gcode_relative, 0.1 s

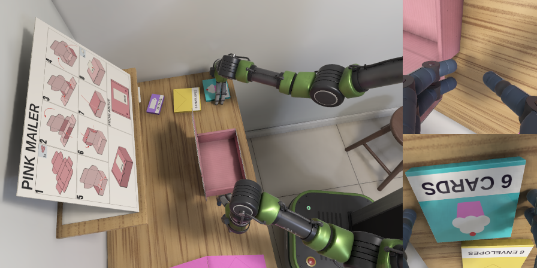R 671 -482 838, 17 5 -98, -25 97 1, 126, tips 0 -73 145, 12 72 146, -12 72 147. L 601 59 949, 31 -33 -89, -25 87 -42, 30, tips 0 24 145, 12 -23 147, -12 -23 146. Base. Camera 603 267 1966, 9 -42 -90, -99 -10 -5

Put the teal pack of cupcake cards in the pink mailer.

T1 G91 G1 X-0.2 Y-0.4 Z0.1 A0.0 B0.0 C0.0 S120.3
T1 M100 (thumb) 0.0 2.5 0.0
T1 M100 (index) 0.0 -2.7 0.1
T1 M100 (middle) 0.0 -2.7 0.1
T2 G91 G1 X0.0 Y0.0 Z0.0 A0.0 B0.0 C0.0 S30.1
